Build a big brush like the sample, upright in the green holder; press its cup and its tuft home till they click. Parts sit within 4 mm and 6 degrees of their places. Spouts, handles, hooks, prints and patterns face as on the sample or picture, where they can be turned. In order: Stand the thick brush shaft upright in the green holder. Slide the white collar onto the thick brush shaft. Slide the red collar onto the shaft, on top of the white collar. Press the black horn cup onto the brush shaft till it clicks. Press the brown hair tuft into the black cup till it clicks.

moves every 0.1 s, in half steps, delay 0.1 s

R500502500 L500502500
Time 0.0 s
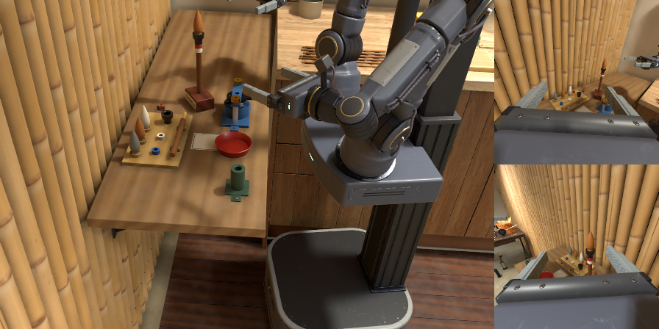C538 R501638617428507431431497572110e589583621 L513632497428507569570502572110e606585496

B500503500
B499512501
B497523502
B496535503
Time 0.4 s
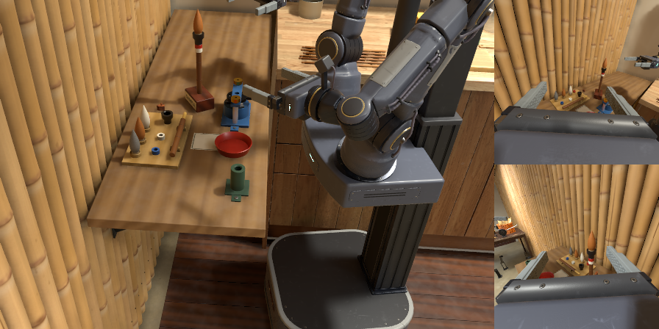C538 R501638613428507431430497572110e590583617 L514632493428507569569502572110e607585492

B495545504
B494553505
B493558505
B493562506
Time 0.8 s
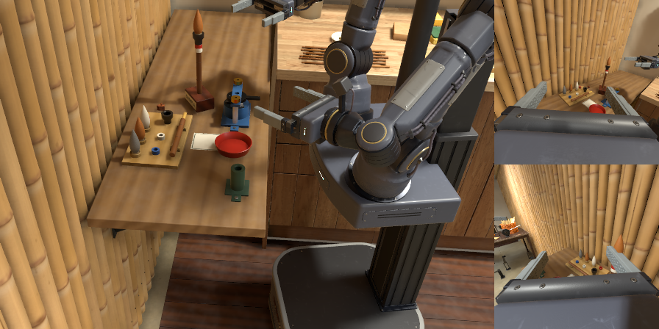C538 R505638593429507430429497571110e594583601 L520632473427507568568502573110e612585476

B492564506
B492566506
B493563505
B494557505
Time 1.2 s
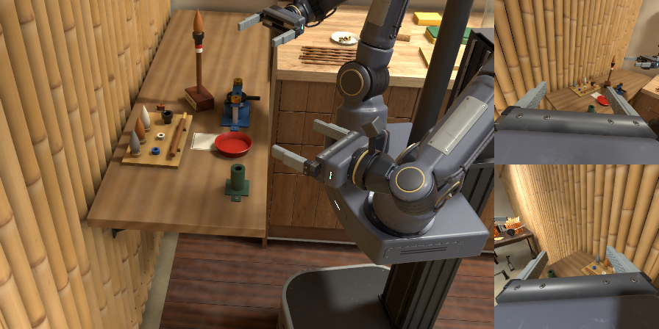C538 R511638561430508429428497570110e600583574 L527633442426506567567501574110e620585450

B494552505
B495543505
B496535503
R496504507 B498523502
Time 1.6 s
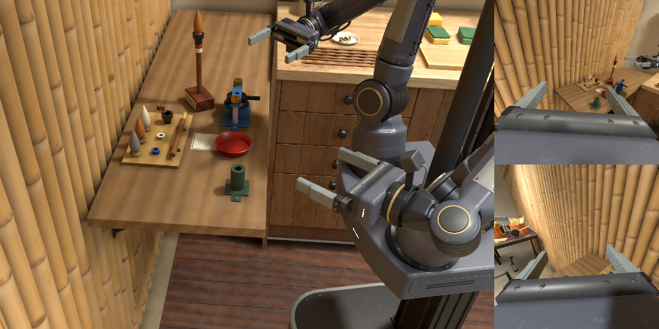C538 R517638541431507428427497569110e603583553 L535632422425506566566502575110e629585429

B499512501
hold
hold
hold
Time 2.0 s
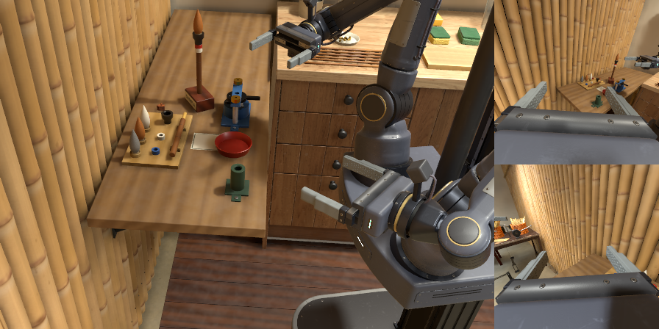C538 R518638537431507428427497569110e604583547 L536632418425507566566502575110e631585423

hold
hold
hold
hold
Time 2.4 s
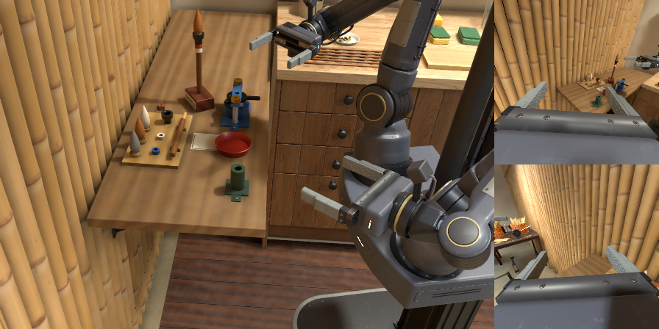C538 R518638537431507428427497569110e604583547 L536632418425507566566502575110e631585423

R499506504501498498460 L496502507498504499500
R497510503503494497460 L491502510496508499500
R491514502507488496460 L483502518495514497500
R489518501510482492500 L476502527493520494500
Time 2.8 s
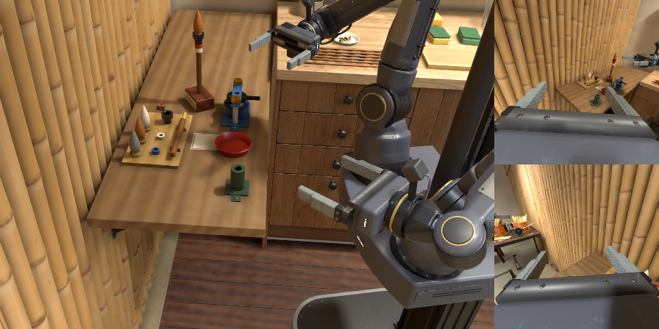C538 R517639537435511425424497565110e602583549 L534633419429509570570503571110e629585420

R485524502513476489500 L469502531491526494500
R483528504516472486460 L464502536487532493500
R480530505518472486460 L462504536487534493500
R477532509520470487462 L461504538488536491500
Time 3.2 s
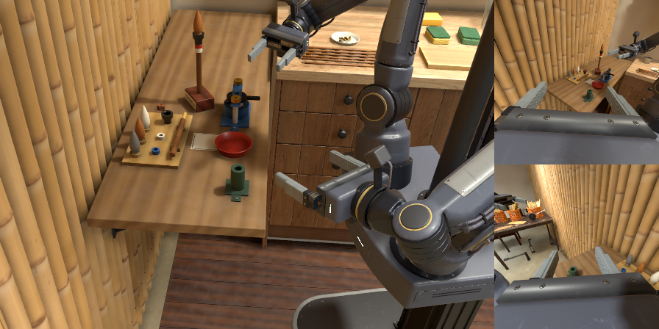C538 R514644537450523416414498551061e597584555 L528633425444517581583504556110e623585414

R477534510520472487500 L464504536488534491500
R474534514521472489500 L464502536487532493500
R471534517523474490500 L472502530489528493500
R466534520523474490500 L477502525491524494500
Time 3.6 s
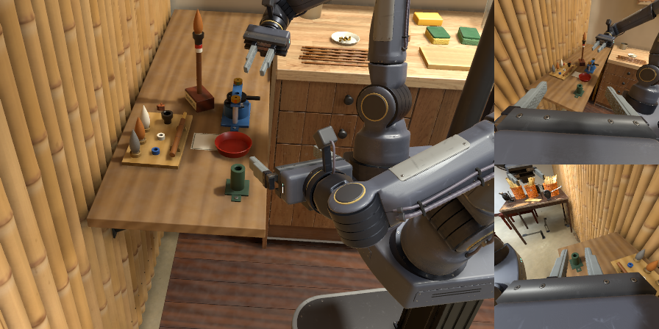C538 R508651539472541413405500531030e586586564 L520633432468528591594502533110e609587405

R461536525525474490500 L483502518495518497500
R455538530527476491500 L491502512496510499500
R446540534531480493500 L498500508
R437542537532482496500
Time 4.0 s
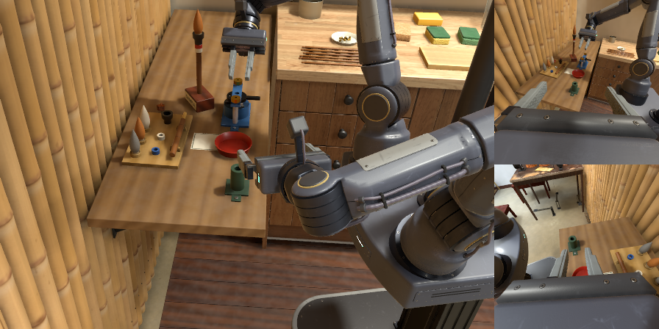C538 R499658544492559420401503512030e573592571 L517634435480533592598500522110e600589401

R424544540532486498500 L501500502
R414546544533490498500
R409546547533494500500
R409546547531498502500
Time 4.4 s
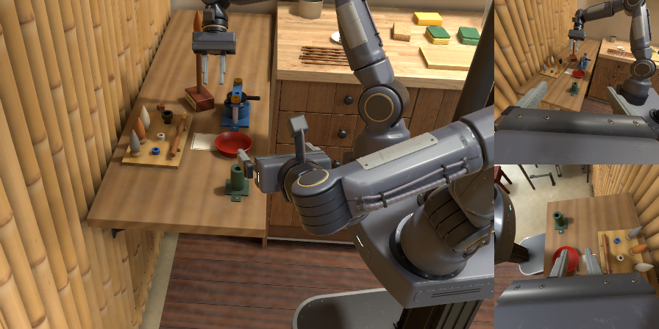C538 R479669554501579439400503503030e551603575 L516633435479532592598500522110e600589401

R415552542528504503500
R424560530524508504500
R446568509515506504500
R468574488508504502500
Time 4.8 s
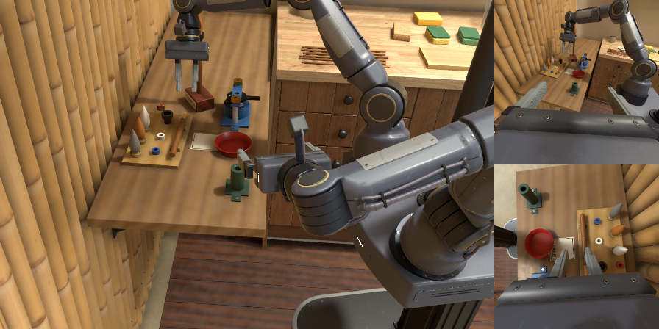C538 R464679560498588452400501506030e540611573 L516633435479532592598500522110e600589401

R487570478
R496564476501502502500
R499544481
R501530488
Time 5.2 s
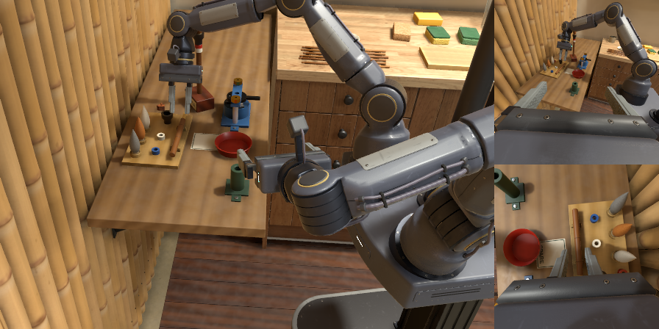C538 R461694554497589455400500507030e535615572 L517633435479532592598500522110e601589401

R501514496500500500500
hold
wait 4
R501502504 L503502505
L504502507
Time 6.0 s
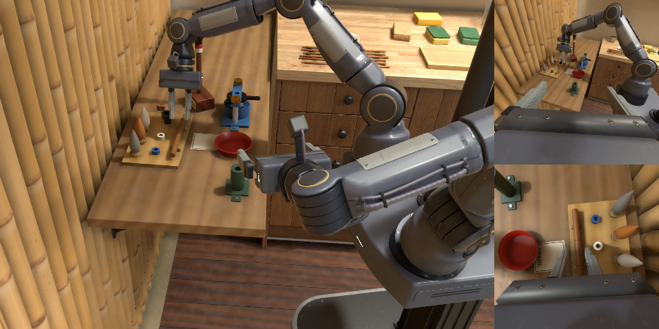C538 R460696553497589455400500507030e534616571 L516633435479532592598500522110e600589401

R501504504
hold
hold
R501508498
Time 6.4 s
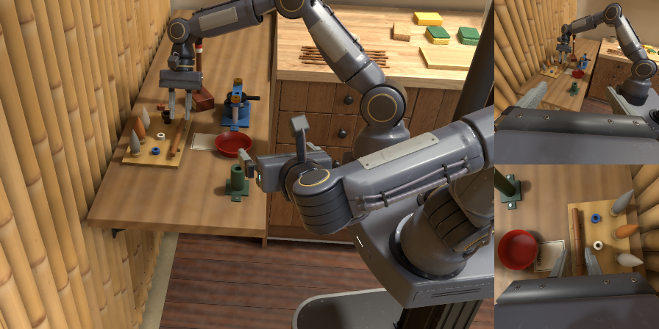C538 R460696554497589455400500507030e534616572 L517633436479532592598500522110e601589401

R498516493
R495530486
R497540481500498500500
R497546479
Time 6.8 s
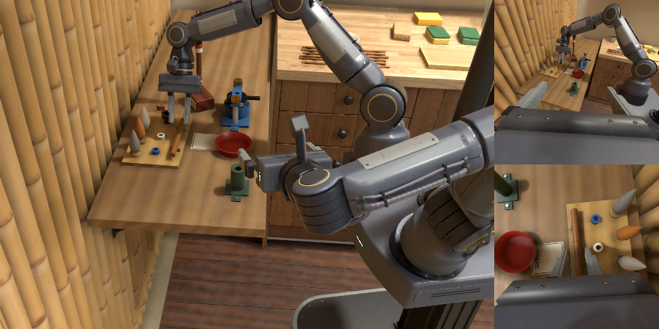C538 R460699552497589455400500507030e533617571 L517633436479532592598500522110e601589401

R499544481
R499532487e495506497
R500520492 L501500502
R502512499
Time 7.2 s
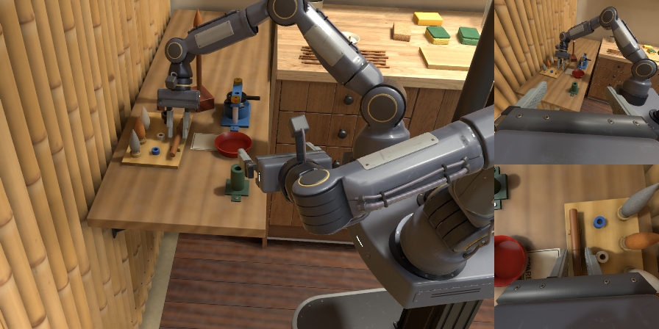C538 R459708547497589455400500506030e530620571 L517634436479532592598500522110e601589401

hold
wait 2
R499502502500500500470
hold
hold
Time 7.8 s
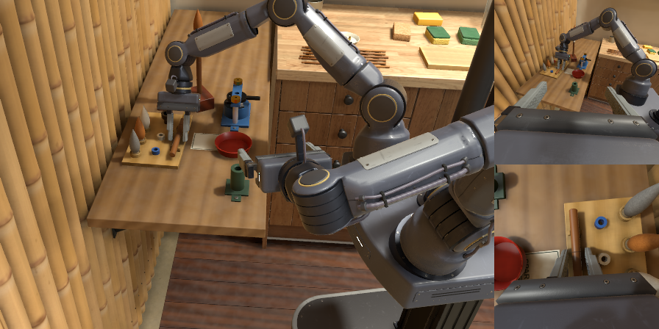C538 R459709547497589455400500506030e530621571 L517633436479532592598500522110e601589401

R501500502
hold
hold
R501496502
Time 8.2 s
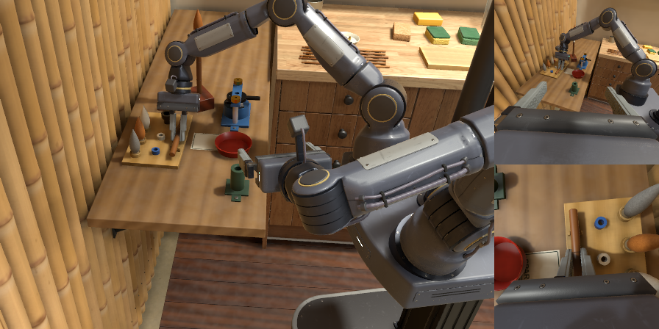C538 R459709547497589455400500506014e529621571 L517633436479532592598500522110e601589401

R501486502
R501468502502500501500
R499446504508498502500
R499426504515494506500
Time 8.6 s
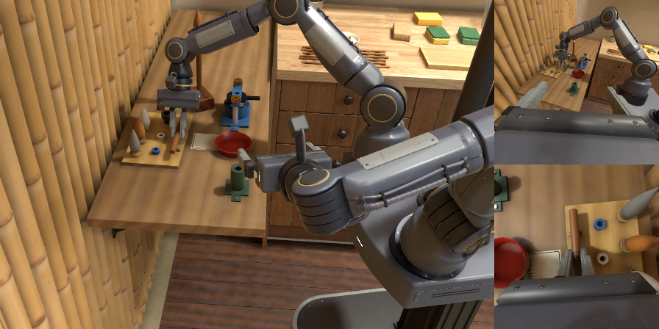C538 R459705547497590456400500506014e531619570 L517633436479532592598500522110e601589401

R499410502523490508500
R497410495531488508500
R491420485533488509500
R490434477532488510500
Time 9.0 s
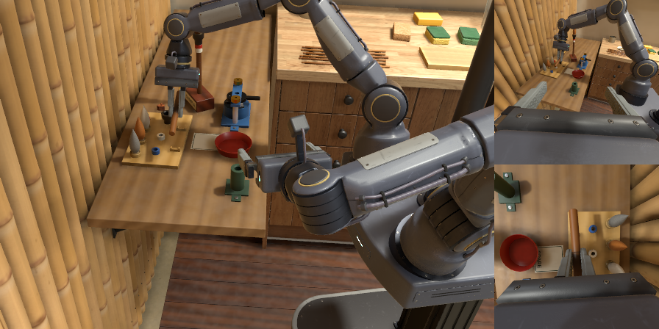C538 R459687546494595471400494499014e536608564 L517633436479532592598500522110e601589401

R493444471534488511500
R498450468534488511500
R504456470534488511500
R508460469534486511500
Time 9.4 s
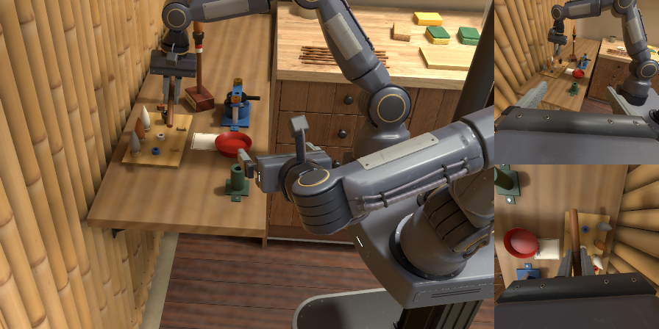C538 R457674540488599495401488488014e540601554 L517633435479532592598500522110e601589401

R514464469535486509500
R521470468535488509500
R527474466534488511500
R533480467532488510500
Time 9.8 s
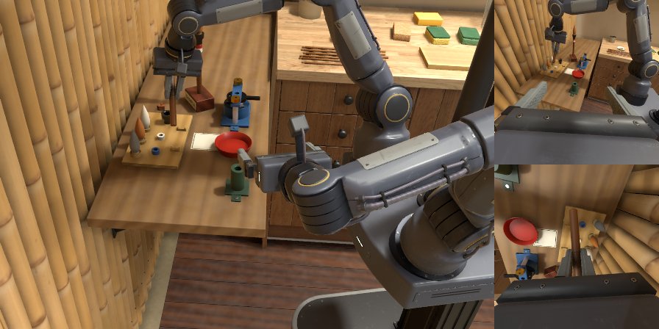C538 R460665532480596519404485474014e545596545 L517633436479532592598500522110e601589401

R538484466532488510500
R544490466534488511500
R551494464535488509500
R557500465535488509500e520488464
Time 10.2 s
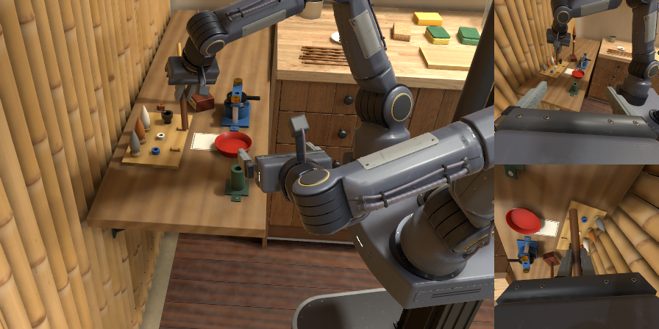C538 R467662524469586540409485462014e552591538 L517633436479532592598500522110e601589401

R561504464534486511500
R567510466534488511500
R574516461535488509500
R580522461535488509500
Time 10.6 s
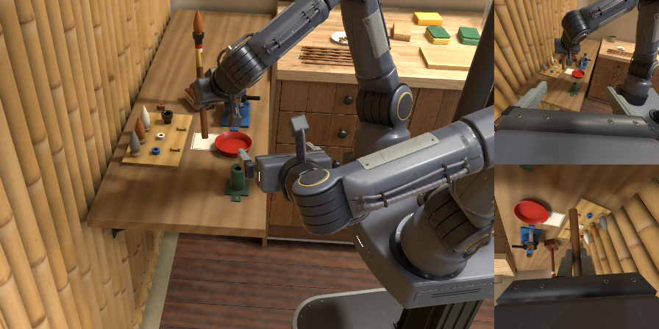C538 R482662515457568559415491449014e559588530 L517633436479532592598500522110e601589401

R582526461532488510500
R570532471529490509500
R548544481523492506500
R525546492514496504500
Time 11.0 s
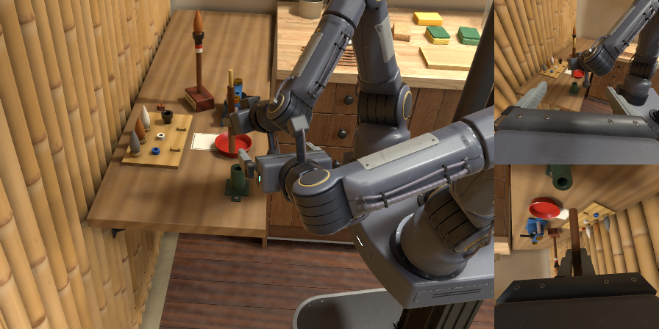C538 R498668507447549569420498440014e560589517 L517633435479532592598500522110e601589401

R511538499506498502500
R503524503
hold
hold
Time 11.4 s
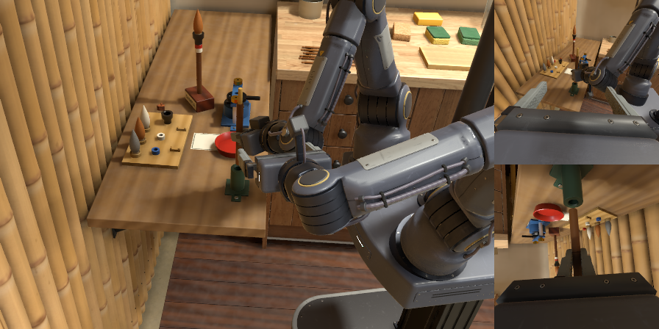C538 R500675506445545571421500439014e559591513 L517633436479532592598500522110e601589401

R501502502
hold
R501504502502500501500
R502508501
R501510498503500503500
